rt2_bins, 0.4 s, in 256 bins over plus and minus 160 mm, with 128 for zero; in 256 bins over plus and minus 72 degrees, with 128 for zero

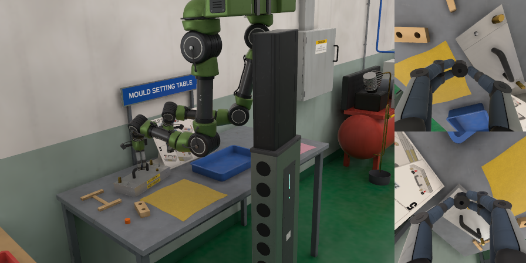R 520 -47 154, 0 -1 -100, -82 57 0, 22, tips 0 -19 145, 12 19 145, -12 20 146. L 494 203 153, 0 0 -100, 82 -57 1, 22, tips 0 21 144, 12 -18 146, -12 -18 146. Base. Camera -736 1375 833, 57 -76 -30, -81 -59 -5

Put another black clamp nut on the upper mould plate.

0 128 127 128 128 128 128 242 128 128 128 128 128 128 128 128 128 128 127 128 128 128 128 241 128 128 128 128 128 128 128 128 128 132 150 128
